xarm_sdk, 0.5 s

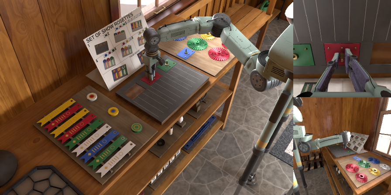R 751 194 43, 0 0 -100, 2 100 0, 16. Base. Camera -20 1128 1132, 45 -52 -72, -76 -65 0
arm.set_servo_cartesian([751.4, 193.5, 42.8, 180.0, -0.1, 179.0])
arm.set_gripper_position(114)
base.move(0.0, 0.0, 0.0)

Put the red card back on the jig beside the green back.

arm.set_servo_cartesian([752.1, 192.7, 42.5, 180.0, 0.0, 179.0])
arm.set_gripper_position(200)
